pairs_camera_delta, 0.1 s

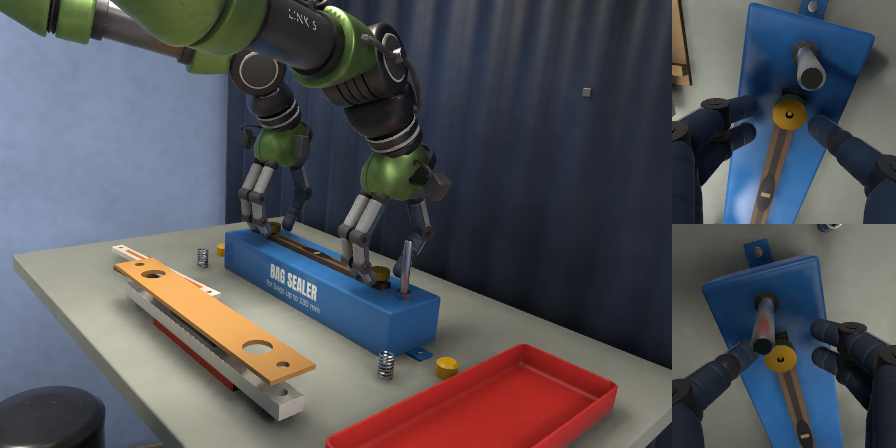R 57 52 677, -13 97 22, -83 2 -56, 38, tips 0 -27 145, 12 28 147, -12 28 147. L -89 -3 838, -12 97 21, 64 -9 76, 37, tips 0 26 145, 12 -27 146, -12 -28 147. Base. Camera 313, 7 -96 -26

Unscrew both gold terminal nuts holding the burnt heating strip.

R: position x=-15 y=+3 z=-16 rotation rx=+0.1 ry=+0.0 rz=+0.0 grip=+2 thumb thumb_x=+0 thumb_y=-2 thumb_z=+0 index index_x=+0 index_y=+0 index_z=+0 middle middle_x=+0 middle_y=+0 middle_z=+0 | L: position x=-10 y=+4 z=-21 rotation rx=+0.1 ry=-0.1 rz=+0.0 grip=+2 thumb thumb_x=+0 thumb_y=+2 thumb_z=+0 index index_x=+0 index_y=+0 index_z=+0 middle middle_x=+0 middle_y=+0 middle_z=+0 | base forward=+0 left=-1 turn_left=+0.0
